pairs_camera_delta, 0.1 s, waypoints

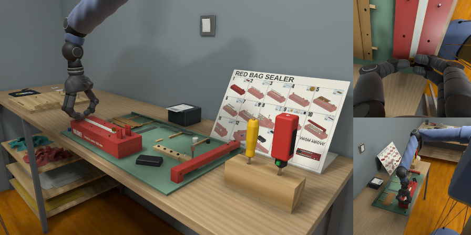R -387 -4 1093, 3 94 34, -61 29 -74, 7, tips 0 -17 158, 15 14 160, -15 12 159. Camera 406, 0 -95 -30

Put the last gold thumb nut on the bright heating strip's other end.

position x=+2 y=+0 z=+2 rotation rx=-0.2 ry=+21.2 rz=+6.6 grip=-1 thumb thumb_x=+0 thumb_y=+0 thumb_z=-1 index index_x=+0 index_y=-1 index_z=-1 middle middle_x=+0 middle_y=+0 middle_z=+0
